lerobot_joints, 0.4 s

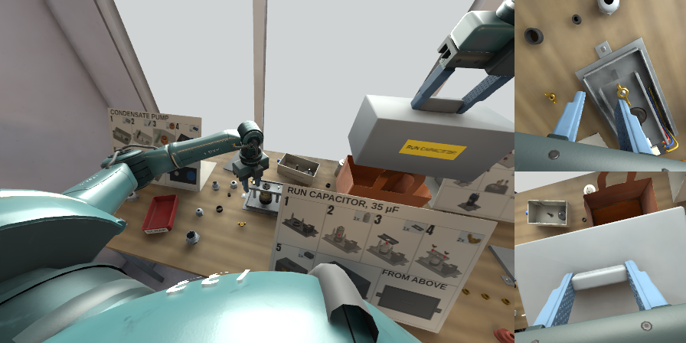R joints 123 37 -95 89 -76 93 45, 511 -169 1293, 30 4 -95, 12 -99 0, 59. L joints 60 39 -66 96 -113 96 106, 477 192 958, 0 0 -100, 83 -56 0, 37. Torso joints 487. Base. Head 21 44. Camera 106 30 1419, 67 26 -69, 36 -93 0
{"right_j1.pos": 123.0, "right_j2.pos": 37.1, "right_j3.pos": -94.5, "right_j4.pos": 89.0, "right_j5.pos": -76.2, "right_j6.pos": 93.4, "right_j7.pos": 45.4, "right_grip.pos": 54, "left_j1.pos": 59.6, "left_j2.pos": 39.1, "left_j3.pos": -65.6, "left_j4.pos": 95.8, "left_j5.pos": -112.9, "left_j6.pos": 96.0, "left_j7.pos": 106.3, "left_grip.pos": 34, "t1.pos": 487.0, "forward.pos": 0.0, "left.pos": 0.0, "turn_left.pos": 0.0, "pan.pos": 20.9, "tilt.pos": 44.0}

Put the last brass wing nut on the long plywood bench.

{"right_j1.pos": 123.1, "right_j2.pos": 37.2, "right_j3.pos": -94.5, "right_j4.pos": 89.0, "right_j5.pos": -76.1, "right_j6.pos": 93.4, "right_j7.pos": 45.4, "right_grip.pos": 45, "left_j1.pos": 61.2, "left_j2.pos": 36.5, "left_j3.pos": -65.4, "left_j4.pos": 88.8, "left_j5.pos": -113.0, "left_j6.pos": 95.0, "left_j7.pos": 103.0, "left_grip.pos": 34, "t1.pos": 487.1, "forward.pos": 0.0, "left.pos": 0.0, "turn_left.pos": 0.0, "pan.pos": 20.9, "tilt.pos": 44.0}
